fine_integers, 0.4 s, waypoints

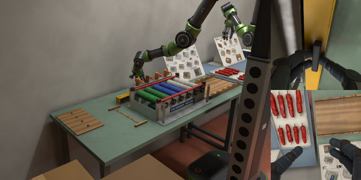R 363 -400 350, 0 0 -100, 0 100 0, 53, tips 0 -35 145, 12 35 147, -12 35 147. L 570 315 62, -13 -27 -95, 99 2 -14, 8, tips 0 13 144, 12 -12 146, -12 -12 146. Base. Camera -665 1409 719, 71 -59 -39, -64 -77 0
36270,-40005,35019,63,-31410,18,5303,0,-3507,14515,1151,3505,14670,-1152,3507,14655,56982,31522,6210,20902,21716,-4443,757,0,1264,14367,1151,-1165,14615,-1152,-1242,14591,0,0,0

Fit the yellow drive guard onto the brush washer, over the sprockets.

36226,-40023,35025,64,-31413,25,5341,0,-3533,14518,1151,3506,14667,-1152,3510,14652,56939,31514,21329,20590,20944,-2163,0,0,-1375,12827,1151,1155,13451,-1151,1060,13441,4,10,0
